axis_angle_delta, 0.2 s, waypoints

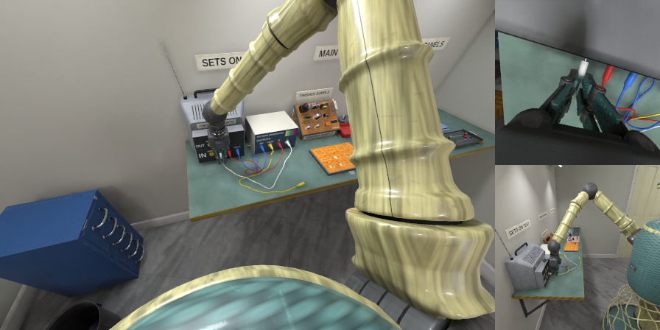R 734 -120 64, 6 -1 -100, -11 -99 1, 10. Camera 127 -28 614, 67 -24 -70, -34 -94 0

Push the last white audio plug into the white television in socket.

position: 1.3 0.0 0.0; rotation: 0.01 -0.67 0.74 1.0; gripper: 0.0
